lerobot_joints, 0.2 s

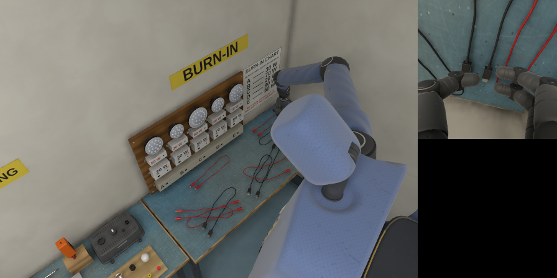R joints 74 67 -119 53 -52 6 83, 594 -985 38, -6 -21 -98, 100 1 -7, 25, tips 0 -24 159, 15 23 161, -15 23 160. Torso joints 922. Base. Camera 8 395 1424, 47 -50 -73, -78 -61 -8
{"j1.pos": 74.0, "j2.pos": 67.2, "j3.pos": -118.8, "j4.pos": 53.2, "j5.pos": -51.8, "j6.pos": 6.3, "j7.pos": 83.0, "grip.pos": 16, "thumb_x.pos": 0.0, "thumb_y.pos": -24.4, "thumb_z.pos": 158.8, "index_x.pos": 15.2, "index_y.pos": 23.3, "index_z.pos": 160.5, "middle_x.pos": -15.2, "middle_y.pos": 22.8, "middle_z.pos": 160.1, "t1.pos": 921.6, "forward.pos": 0.0, "left.pos": 0.0, "turn_left.pos": 0.0}

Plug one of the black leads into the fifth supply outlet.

{"j1.pos": 72.0, "j2.pos": 66.2, "j3.pos": -118.5, "j4.pos": 51.2, "j5.pos": -49.9, "j6.pos": 7.3, "j7.pos": 82.6, "grip.pos": 16, "thumb_x.pos": 0.0, "thumb_y.pos": -25.2, "thumb_z.pos": 159.3, "index_x.pos": 15.2, "index_y.pos": 23.0, "index_z.pos": 160.4, "middle_x.pos": -15.2, "middle_y.pos": 23.3, "middle_z.pos": 160.1, "t1.pos": 921.5, "forward.pos": 0.0, "left.pos": 0.1, "turn_left.pos": 0.0}
